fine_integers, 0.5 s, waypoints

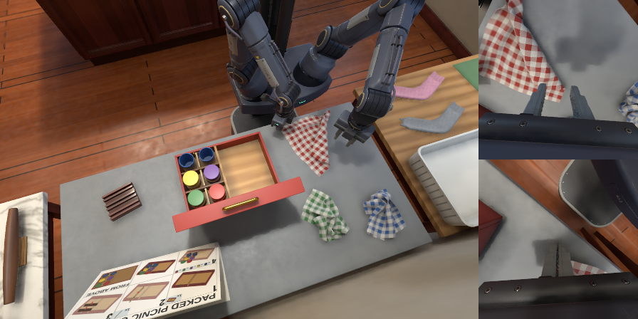R 307 -116 821, 0 0 -100, -71 71 0, 2. L 485 46 939, -1 0 -100, 82 57 -1, 39. Base. Camera 759 -421 1730, -37 10 -93, 29 96 -2
30695,-11624,82056,-11996,29026,11,154,48536,4566,93882,-14489,-27816,57,3853,0,0,0

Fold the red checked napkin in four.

30638,-11704,82029,-12140,28954,10,0,51474,520,89882,-9426,-29996,-37,3893,-14,27,13
